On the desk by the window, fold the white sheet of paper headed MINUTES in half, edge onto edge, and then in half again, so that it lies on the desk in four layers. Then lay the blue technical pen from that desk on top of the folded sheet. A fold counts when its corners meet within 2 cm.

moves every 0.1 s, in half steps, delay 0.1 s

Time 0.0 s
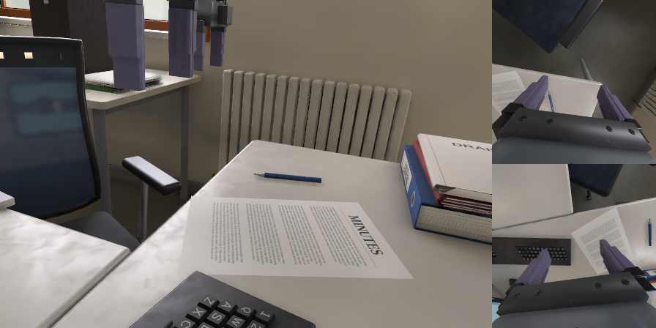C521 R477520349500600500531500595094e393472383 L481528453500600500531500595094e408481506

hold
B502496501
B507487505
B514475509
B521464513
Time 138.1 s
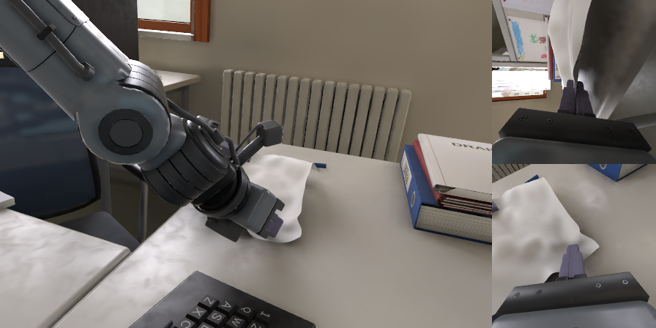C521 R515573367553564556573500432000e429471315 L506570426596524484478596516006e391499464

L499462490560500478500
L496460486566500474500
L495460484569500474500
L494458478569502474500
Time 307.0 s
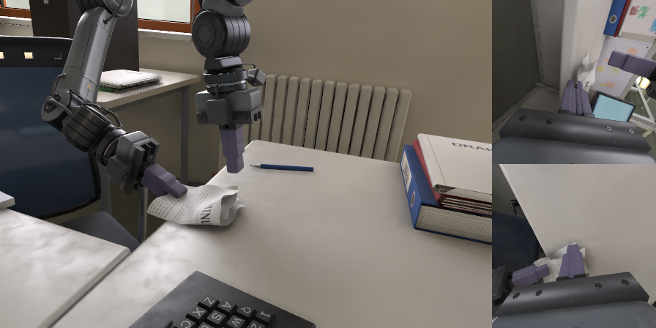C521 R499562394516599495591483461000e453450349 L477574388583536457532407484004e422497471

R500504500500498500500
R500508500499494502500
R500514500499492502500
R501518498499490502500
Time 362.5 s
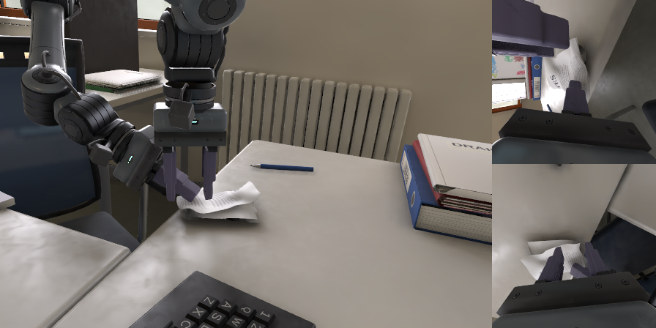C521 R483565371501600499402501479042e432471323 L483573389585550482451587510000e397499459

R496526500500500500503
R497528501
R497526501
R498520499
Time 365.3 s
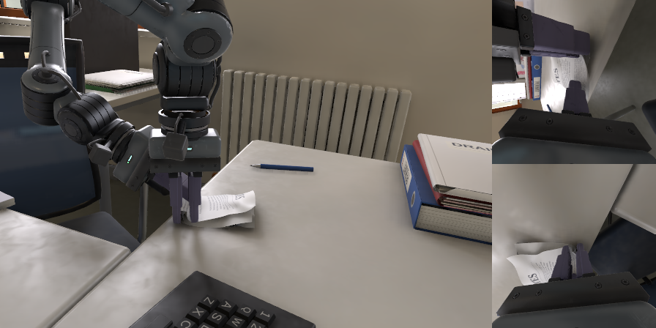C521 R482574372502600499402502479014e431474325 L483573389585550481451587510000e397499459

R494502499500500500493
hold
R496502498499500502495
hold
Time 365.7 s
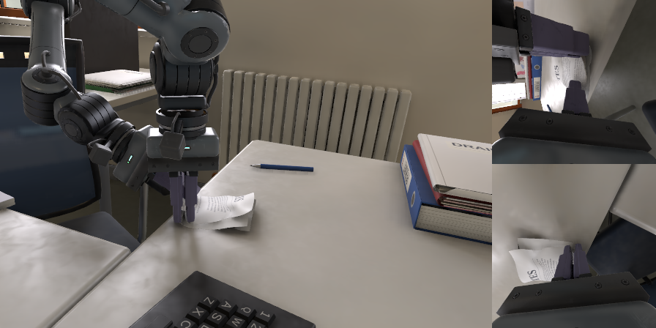C521 R481574372502600500402502480008e430474324 L483573389585550481451587510000e397499459

R496502498
hold
L498506504
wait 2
R496502498499498502490
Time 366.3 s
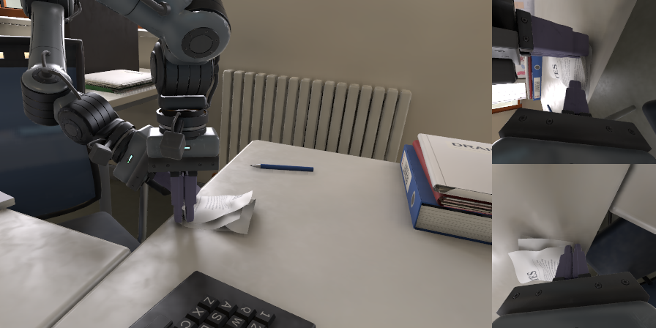C521 R481574372502600499402502480006e430474324 L483573389585549481452587510000e397499459

hold
R493504496
R493506496499500502500
hold
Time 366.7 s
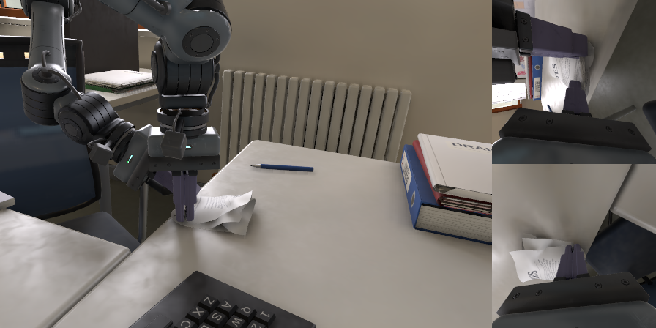C521 R481573372502600500402502479003e430474324 L484572389585549481452587510000e397499459

hold
hold
hold
L497498505501502503500
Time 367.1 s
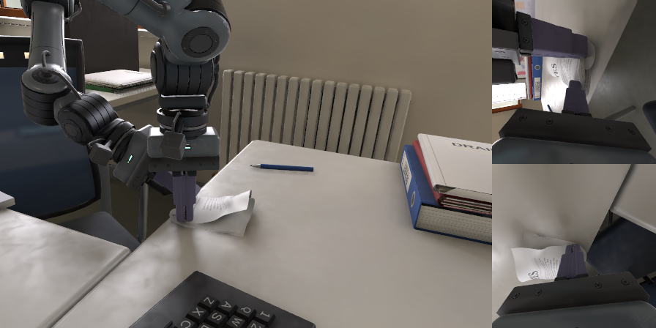C521 R481574372502600500402502480002e430474324 L484572388585549481452587510000e397499459

L496488507501504503500e504504527
L498478508502508501500e504504539
L502470508502512501500e502504551
Re506496501 L503468515503518504500e507504572
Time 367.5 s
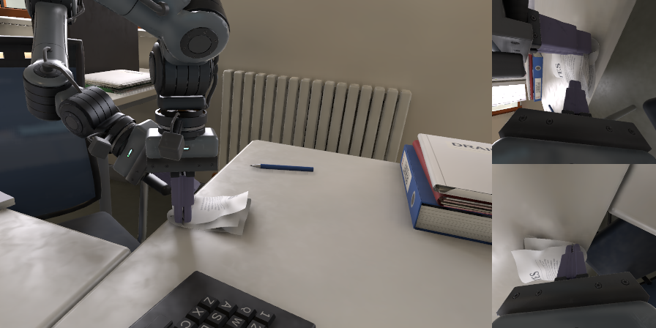C521 R481574371502600500402502480002e430474324 L483570389584550479451587512000e398500464

L505470521502524505500
R496502503500504500500 L508476523502528508500
R494502506500510500500 L510482519502530508500
R492502507500516500500 L517486516502530505500
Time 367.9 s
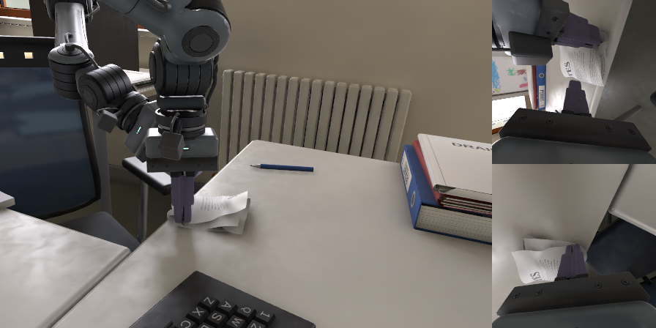C521 R480574372502600500402502481002e431474324 L485563394577554466451584522000e400500481

R490502510500522500500 L521490516503528504500
R489502512500524500500 L518496512503524504500
R488502514500526500500 L514500508503518504500
R486502513499526502500 L507500504501510503500
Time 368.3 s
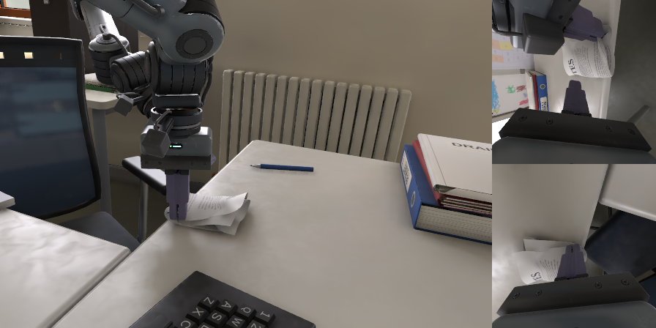C521 R479574373502600500400502495002e429476324 L488561397567557452453582533000e407497494

R489502512499524502500
R492502511500518500500
R493500508500514500500
hold
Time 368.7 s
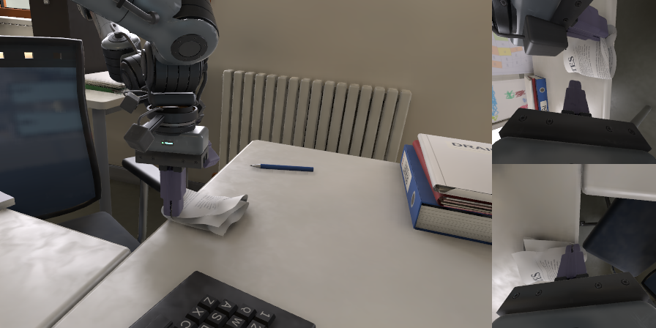C521 R476574376501600499401502512002e427478325 L489561397564558450454581536000e409496496

hold
hold
L501500498500510500500
L503498495500520500500
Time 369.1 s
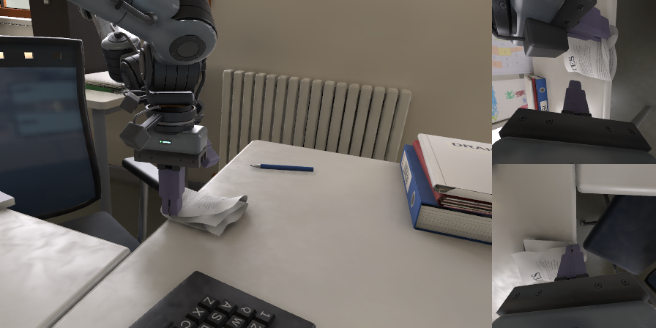C521 R476574376501600499401501516002e427478326 L489561397564558450454581536000e409496496

L507496490502526501500e541486520
L505500487502532501500
L505500482502538501500
L505500482501538503500
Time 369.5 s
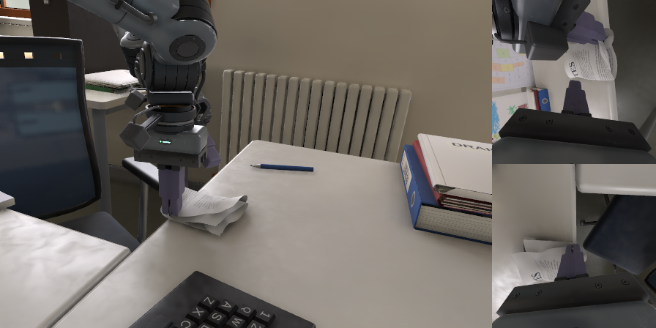C521 R476574376501600499401501516002e427478326 L490561395553559439462581545000e417494499

L505498478499536502500
L503500474500536500500
R498502499 L502504471500536500500
L501508469500534500500
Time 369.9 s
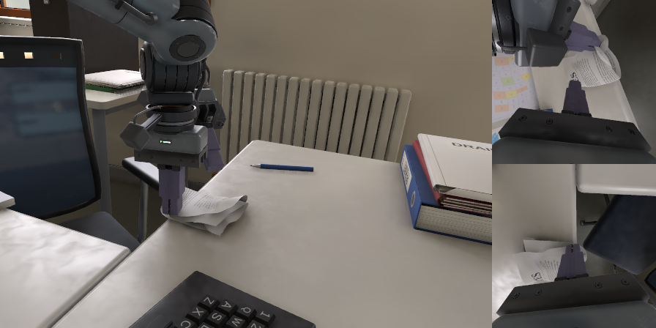C521 R476574376501600499401501516002e427478326 L491561390534559427475581554000e428490499

L500512466502530501500
L498516465502526501500
L496524470500516500500
L493530480500506500500
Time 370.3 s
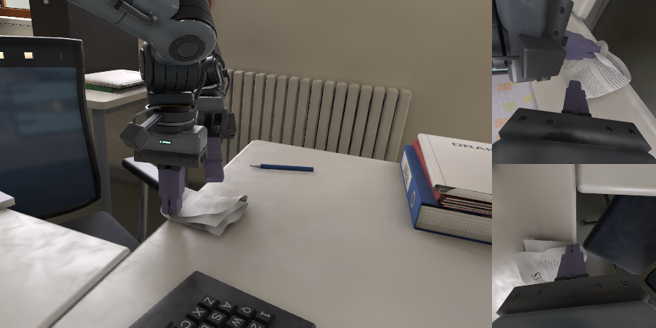C521 R476574376501600499401502516002e427478326 L491563383516560421488580558000e438488491

L489536487
L493536492500500500500
L496530495
L495522497
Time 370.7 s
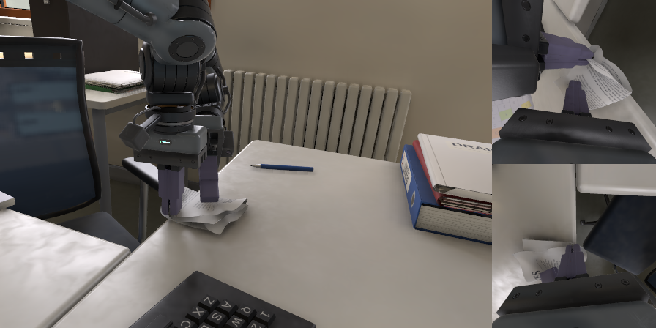C521 R476574376501600499401501516002e427478326 L490571379514559421490581558000e439489484

hold
L496506500
hold
hold
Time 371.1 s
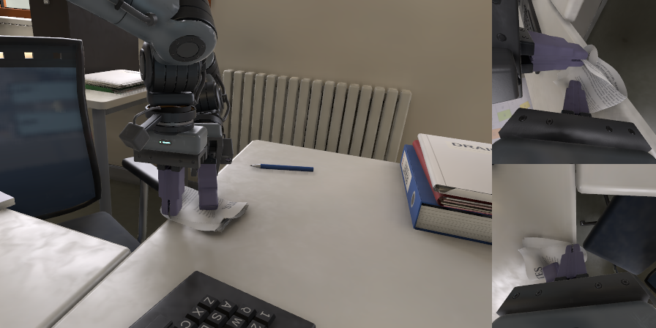C521 R476574376501600499401501516002e427478326 L489573379514559421490581558000e439489482

R494502503501500498512
R486502504501500498526
R480502503
R480502503499500502539
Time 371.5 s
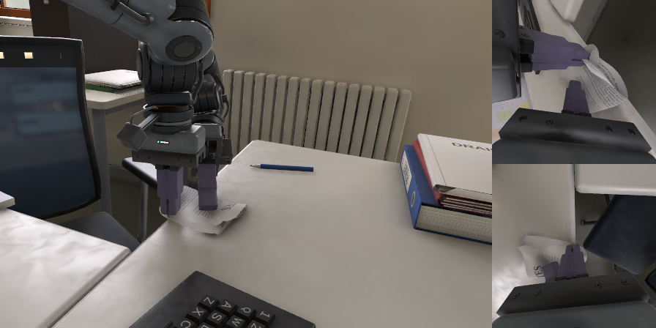C521 R475574376502600499401502516003e426479325 L489573379514559421490581558000e438489482

R486502501
R486500501
R488502501
R496502500
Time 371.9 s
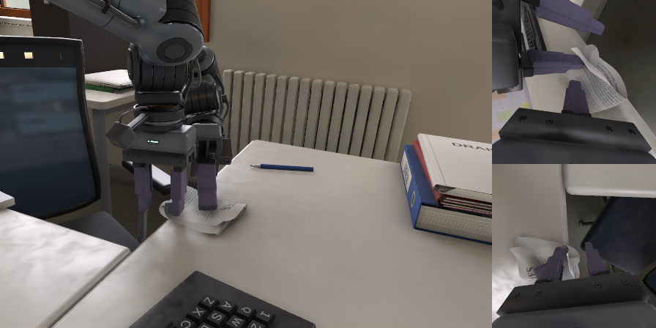C521 R471574377502600499401502516042e424480324 L489573379514559420490581558000e439489482

R495500502
R490500501
R488502501
R486502501
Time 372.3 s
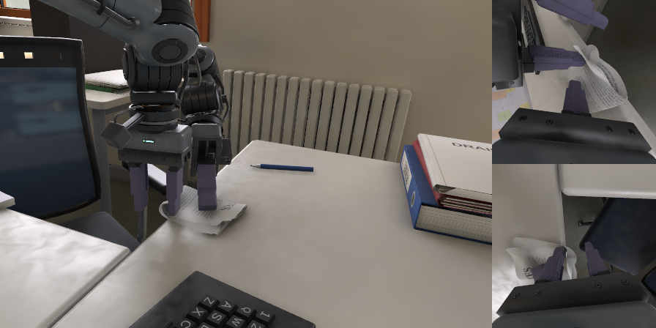C521 R470574377502600499401502516043e423480323 L489573379514559420490581558000e439489482

R485502503
R485504503
hold
R493504501
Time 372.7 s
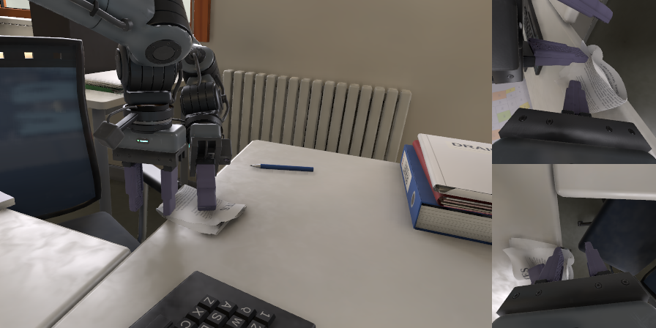C521 R468574378502600499401502516043e422480323 L489573379513559420490581558000e439489482

hold
hold
R497502501
R497502501
R494502503
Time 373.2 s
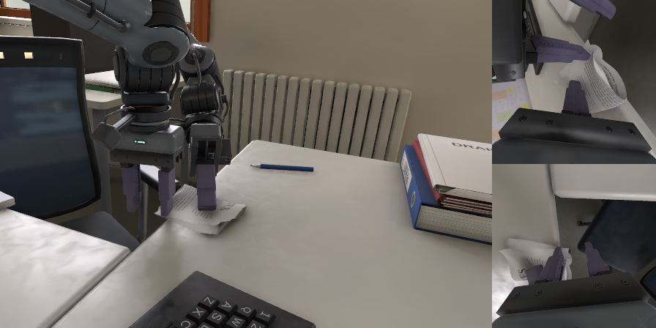C521 R467575378502600499401502516042e422481322 L489573379513559420490581558000e439489482

R490502506
R490504506
R491506504
R492508502
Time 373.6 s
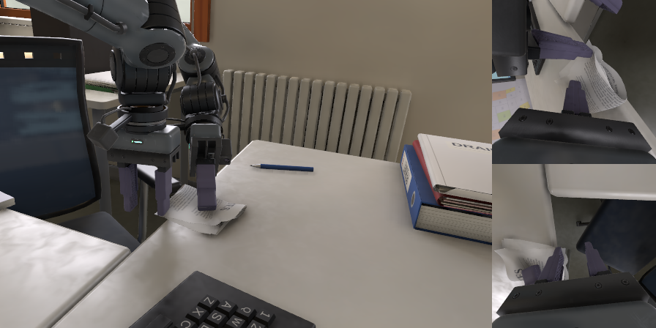C521 R466575378502600499401502516042e421481323 L489573379513559420490581558000e439489482

R492510502
R492512502
R492514502
hold
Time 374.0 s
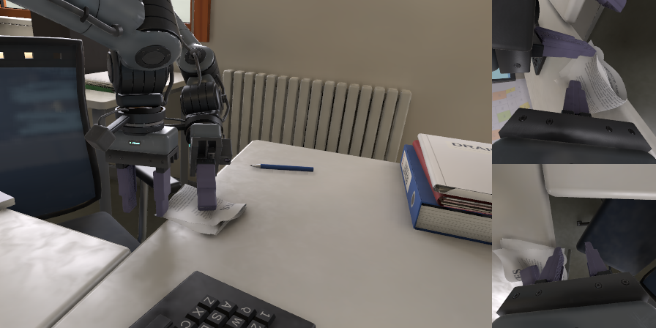C521 R465576379503600499401503517042e420481322 L489573378513559420490581558000e439489482

R492514502
hold
hold
R491504500
R492496498502498505497
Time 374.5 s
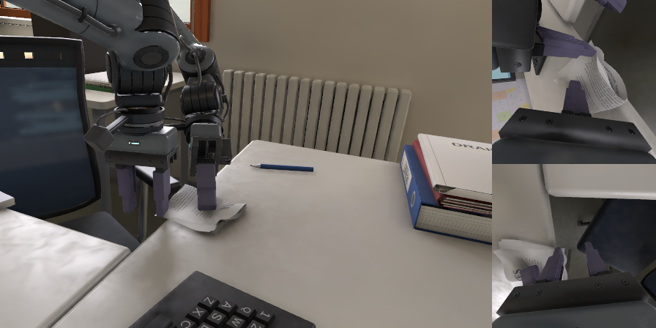C521 R465576379504600499401504517042e420482322 L489573378513559420490581558000e439489482

R496482495
R503466490499500502490
R508460486 L501504503
R513462484500500500480
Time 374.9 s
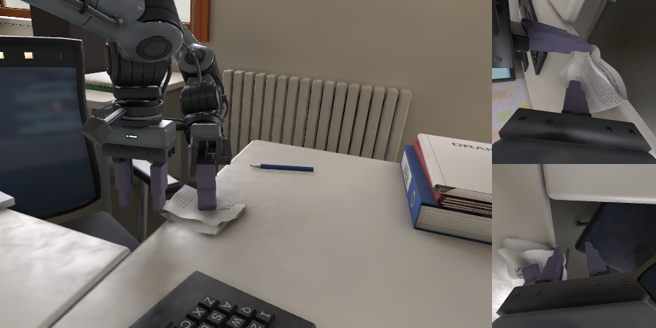C521 R464572377501600499401502516041e420481321 L489573379514559420490581558000e439490482

R518472480
R520482476500500500488
R524486472500502500500
R531488469500502500491
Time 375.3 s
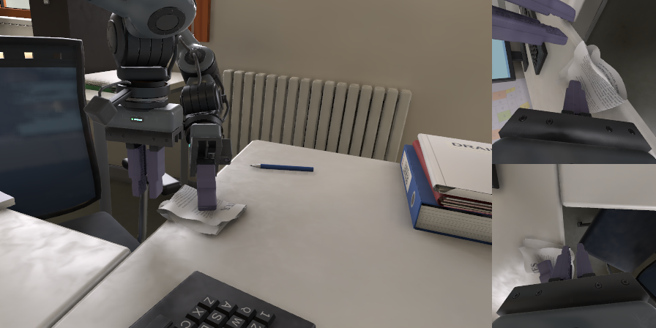C521 R468565373502600499401502516009e422478318 L489573379514559420490581558000e439489482

R535492469
R535496473500502500500
R538500480500504500500
R541504483500504500500
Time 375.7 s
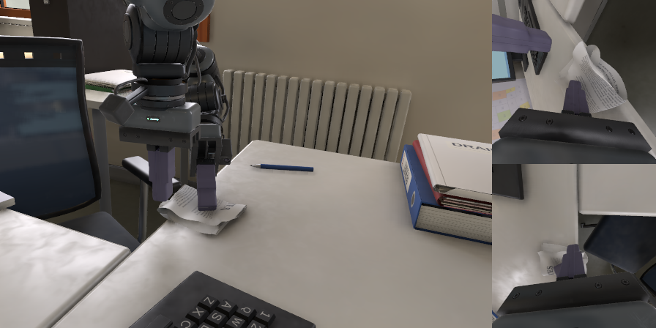C521 R475563367502600499401502517000e424475316 L489573379514559420490581558000e439489482

R542510486500504500500
R541516488500504500500
R534524491
R525528495
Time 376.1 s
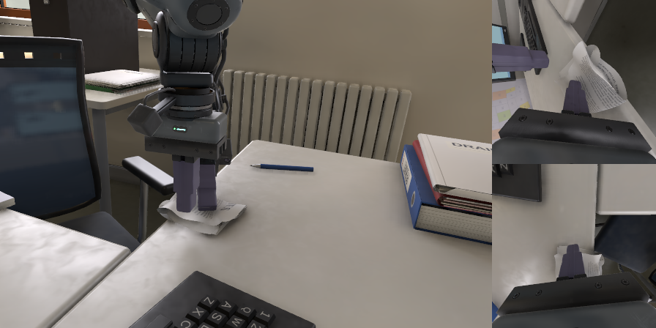C521 R484566363501600499402501520000e428474319 L489573379514559420490581558000e439489482

R514534499
R508536502
R503532504
R501522503 L501502503
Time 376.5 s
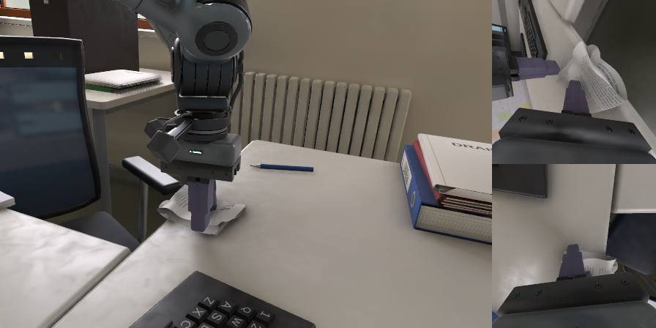C521 R488573363501600499402501520000e431474324 L489573379514559420490581558000e439489482

R500512500 L500494504
R498504499 L501486507502498501500e501496519
L500476509500494500500e495496529
L500468513500490500500
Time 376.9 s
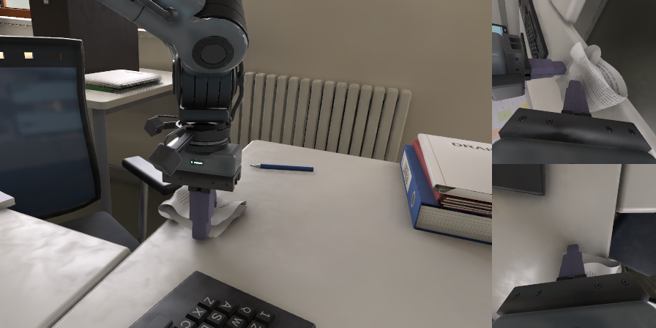C521 R489575363501600500402501520000e431474326 L489572379514560421490580559000e439489483

L495468518498486499500
L492470523496482498500
L486472526496476500500
L483476527494472499500
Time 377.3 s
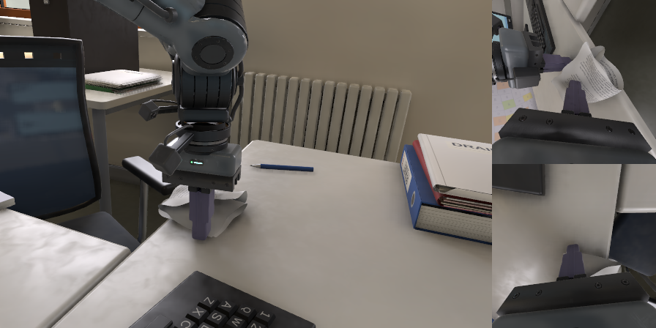C521 R489575363501600500402502520000e431474326 L488565383523558422484581556000e433490492

L480484524493472496500
L478490520493472496510
L474494518493470496506
L471498516491470495507
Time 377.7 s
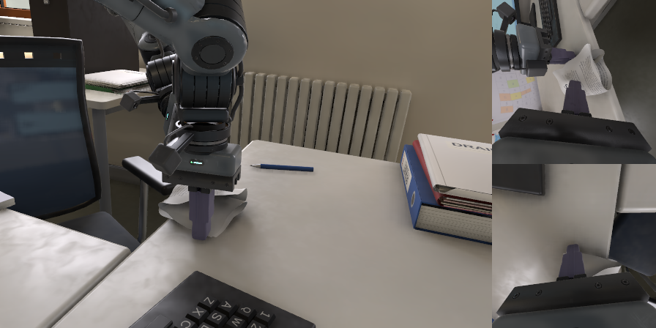C521 R489575363502600500402502520000e431474326 L484561388540555426474584548000e420492500

L469498515492470493500
L469498515492470493500e438512494
L467500514490470493506e438510485
L470502513491468491509e436512472
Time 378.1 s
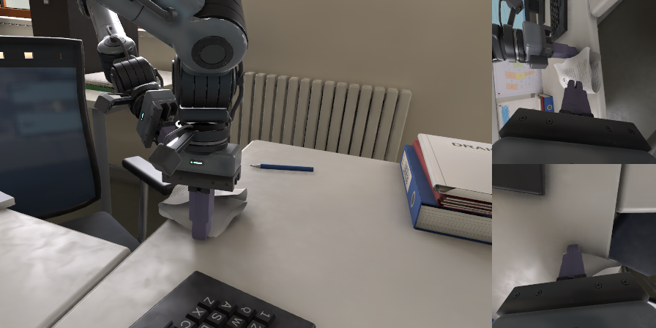C521 R489575363502600500402502520000e431474326 L478560392557549434468587536002e406495500

L469506506492468489500
L471510503492468489503
L475518500492468489500
L479526498493468487500
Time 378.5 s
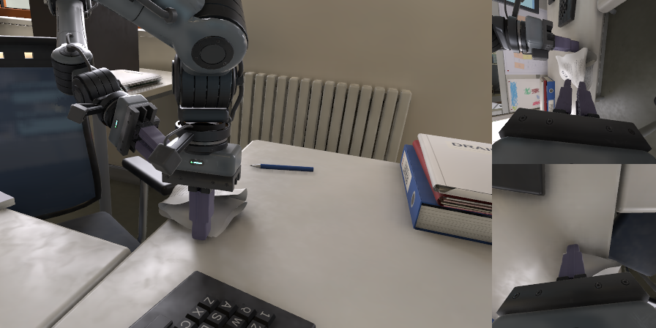C521 R489575363502600500402502520000e431474326 L471561394575540447467592523014e392498491

L485528494495474488500
L491528495496482491500
L498526499497488494500
L498522499497494496500
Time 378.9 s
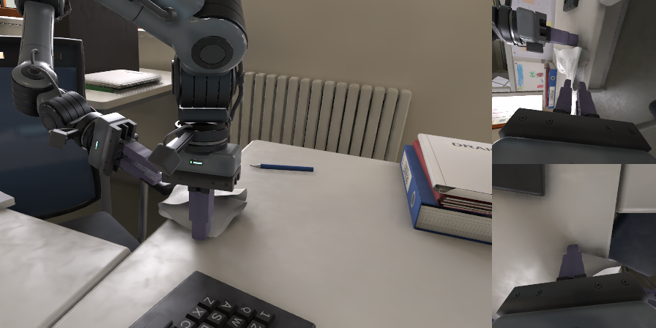C521 R489575363502600500402502520000e431474326 L468567393587531461472595513014e385499475

L500512500499498497500
hold
L500500500
hold
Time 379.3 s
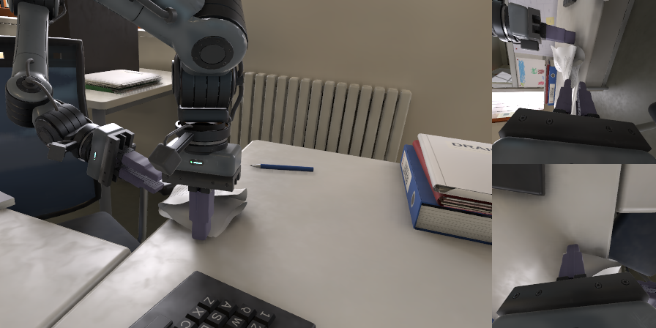C521 R489575363502600500402502520000e431474326 L468570393589528464474596511014e385499470

hold
R498506499 L499504502500504500500
R498508499 L501510503500510500500
L504512502500512500500
L506512501500512500500
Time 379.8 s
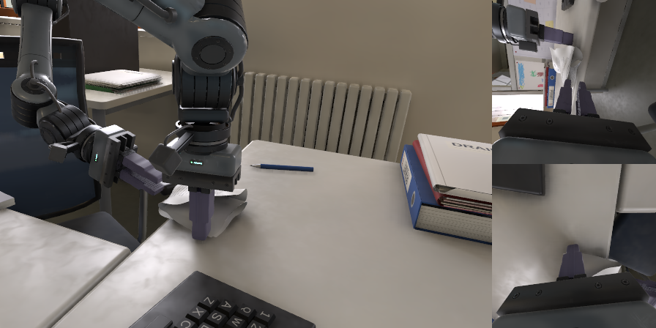C521 R489575363501600500402501520000e431474326 L468571393587528460474596512014e386499472

L512510495500508500500
L518508492500504500500
L521506486
L522508489500502500500
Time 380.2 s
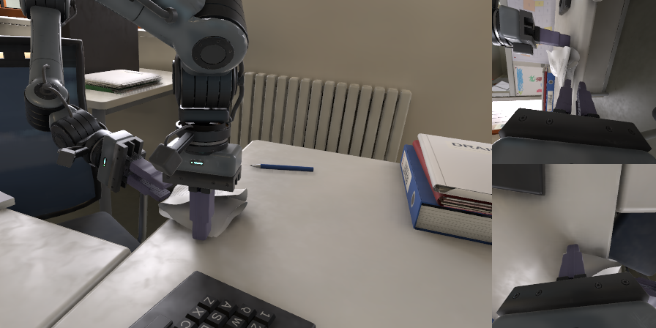C521 R489575363501600500402501520000e431474326 L471573392585528455475596513014e389500472

L519508490
L518506492
L514504491
L510504494
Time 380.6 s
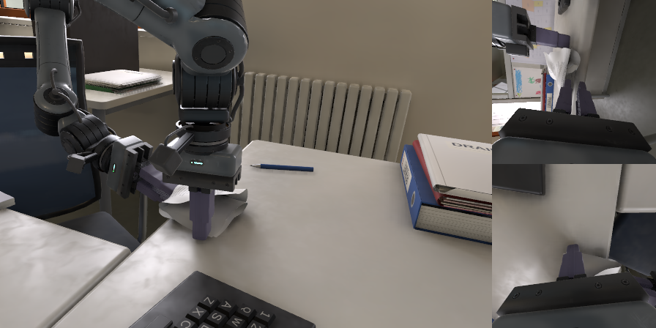C521 R489575363501600500402501520000e431474326 L475575389584528454475596513014e393500469

hold
hold
hold
L497502496
L497502494
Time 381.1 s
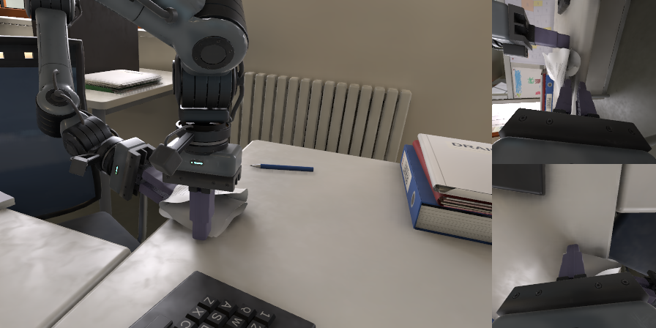C521 R489575363501600500402501520000e431474326 L476575389584528454475596513014e394500467

L495502488
L492502485
L493500480
L493500480
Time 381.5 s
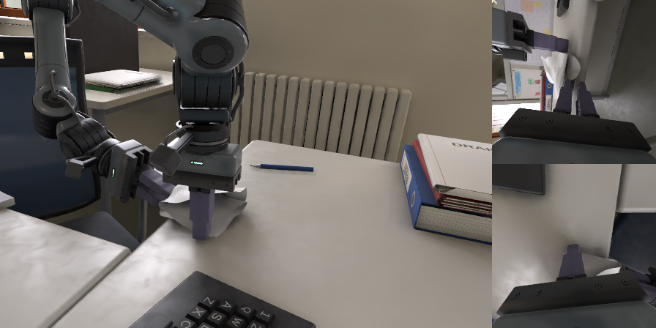C521 R489575363501600500402501520000e431474326 L475576386584528454475596513014e394500465

L493502480
L493502483e509498484
L497500485
L498500487502500501497
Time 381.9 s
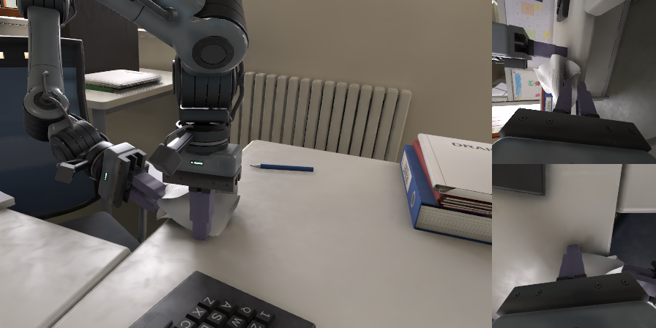C521 R489575363501600500402501520000e431474326 L474576382585528455475596513014e394499461

L499500493502500501509
hold
hold
hold
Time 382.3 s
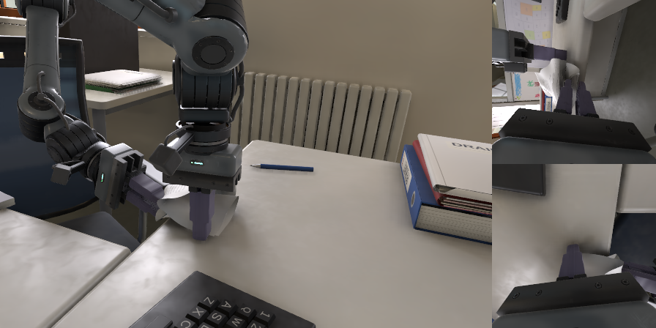C521 R489575363501600500402502520000e431474326 L473576381585529455475596514012e394499460

hold
hold
L501500498500500500493
L501500498500500500493
L503500499500500500493
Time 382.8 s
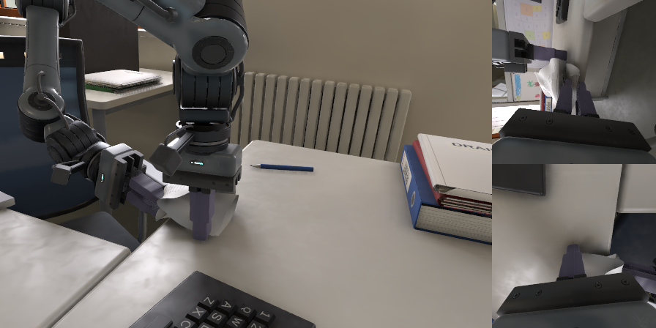C521 R489575363501600500402501520000e431474326 L473576381585529455475596514014e395499459

L502500501500500500495
hold
hold
hold
L500502500500500500490
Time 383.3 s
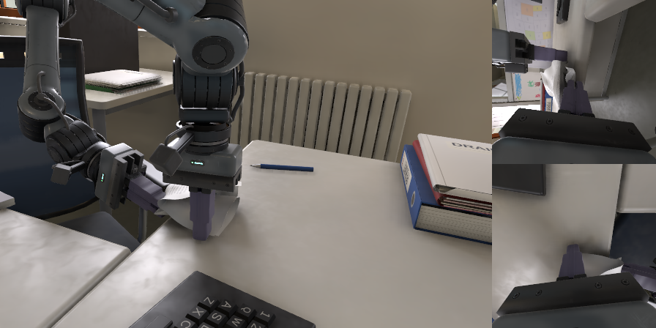C521 R489575363502600500402502520000e431474326 L473575381585528455475596513004e395499459

hold
hold
R495508502
hold
hold
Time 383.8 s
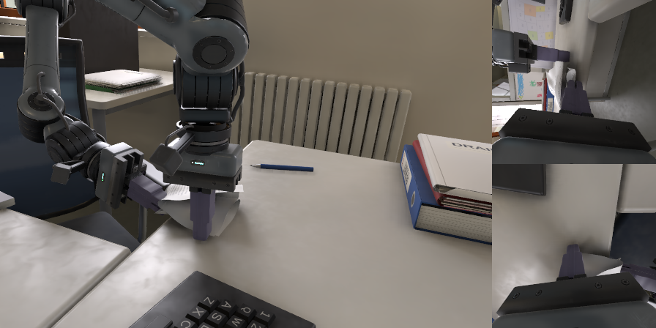C521 R489575363502600500402502520000e431474326 L474574380585526455477597512002e395499459

R495502502
R495498502500502500512 L498510504
R495496504500504500500 L499510506503504506500
R494496506500506500523 L499510511504508505500
R495498513500508500500 L501510519503510504500
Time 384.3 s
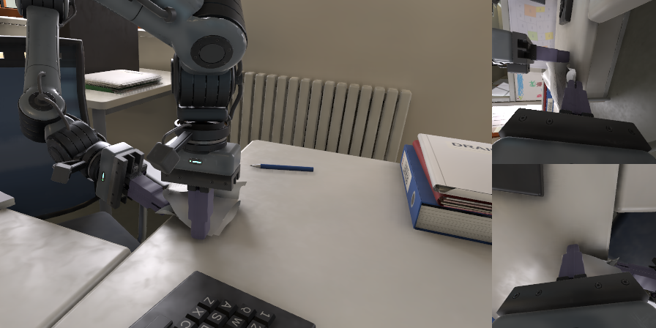C521 R488575363501600500402502522000e430475325 L474574381585527454476596512002e395499460

R493498517500512500520 L502510526503512504500
R491500520500514500500 L503510529504512502500
R488502523500514500500 L503510529504514502500
R488502523500514500500 L501508528504514505500
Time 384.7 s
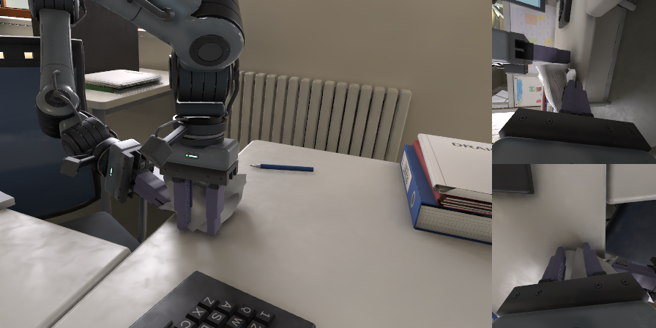C521 R487574366502600499405502530034e430476326 L475574384580526447478596514002e397500469

R488502526500514500500 L502508530504514505500
R489502524502514501500 L502510530503514504500
R489502521502514501500 L502508526504514502500
R491502516500510500500 L500508521504510502500
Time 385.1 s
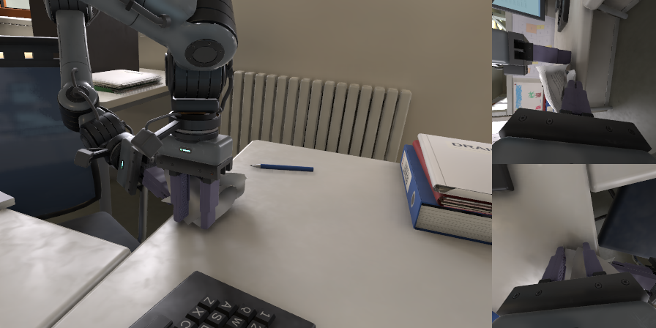C521 R485574371502600499408502540034e428478328 L476574389574527438479596517002e400500479

R493502512500506500500 L499508515503506504500
R496506507500504500500 L497508510503504504500
R498510504 L497508505
R498510504
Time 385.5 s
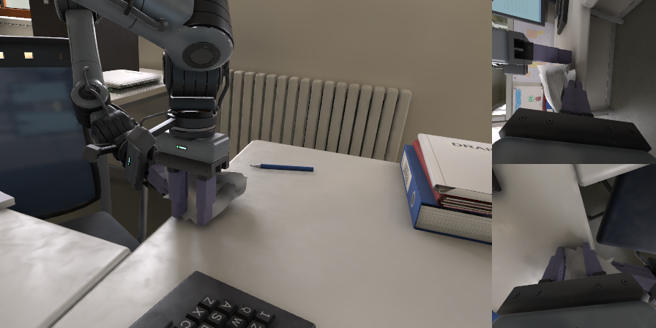C521 R484574373502600499411502546035e428479329 L476574392570527434480596518002e402499484

R496512503
hold
hold
L496508503504500502510
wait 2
